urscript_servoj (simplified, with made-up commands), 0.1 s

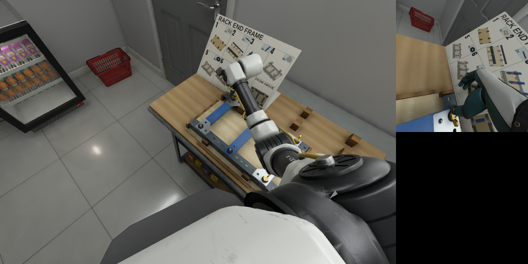R joints 24 25 78 15 -67 15, 553 -446 106, 0 0 -100, 95 -33 0, 49, tips 19 12 125, 23 76 126, 7 76 125, -10 40 66, -21 39 59. Torso joints 440. Base. Head -26 57. Camera 54 -34 709, 48 -23 -84, -44 -90 0
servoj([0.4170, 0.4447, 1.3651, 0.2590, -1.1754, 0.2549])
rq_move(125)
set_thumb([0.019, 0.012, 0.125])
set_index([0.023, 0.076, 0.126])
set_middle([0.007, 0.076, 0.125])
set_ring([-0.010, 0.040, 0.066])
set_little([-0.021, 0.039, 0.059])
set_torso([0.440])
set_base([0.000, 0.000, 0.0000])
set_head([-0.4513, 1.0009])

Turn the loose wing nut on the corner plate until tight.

servoj([0.4083, 0.4926, 1.3582, 0.3549, -1.1506, 0.1711])
rq_move(148)
set_thumb([0.017, 0.021, 0.124])
set_index([0.023, 0.077, 0.126])
set_little([-0.022, 0.039, 0.059])
set_base([0.000, 0.000, -0.0002])
